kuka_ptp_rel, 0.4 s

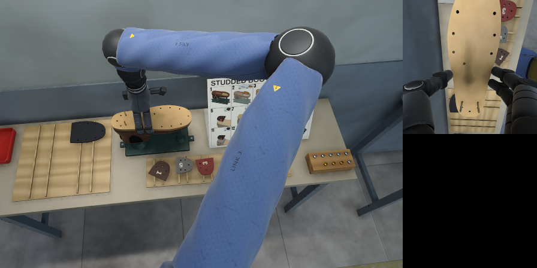R joints 108 36 -119 106 -70 8 -20, 752 -207 987, 1 -1 -100, -100 3 -1, 81, tips 0 -49 177, 15 56 178, -15 53 178. Torso joints 755. Base. Camera 197 -320 1898, 45 -7 -89, -12 -99 2

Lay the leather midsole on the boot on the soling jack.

GRIP(90.1)
SET_thumb({thumb_x 0.0, thumb_y -11.5, thumb_z 0.2})
SET_index({index_x 0.0, index_y 5.2, index_z 0.0})
SET_middle({middle_x 0.0, middle_y 3.9, middle_z 0.0})
